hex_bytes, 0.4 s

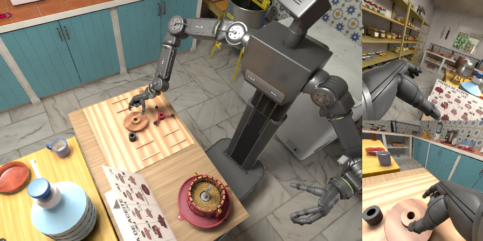R -171 1060 814, -18 85 -50, -93 1 36, 42, tips 12 2 105, 12 76 105, 5 37 62, -8 34 55, -18 33 50. L 365 682 226, -85 49 20, 29 12 95, 81, tips 13 10 103, 18 -89 104, 3 -89 105, -11 -90 102, -24 -88 86. Base. Camera 1960, 5 81 58, 100 -6 0

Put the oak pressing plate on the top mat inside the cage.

7A57F59DD8008008007CB800800800800800800800800800800800800800800800800800800800800800000800800800800800800800800800800800800800800800800800800
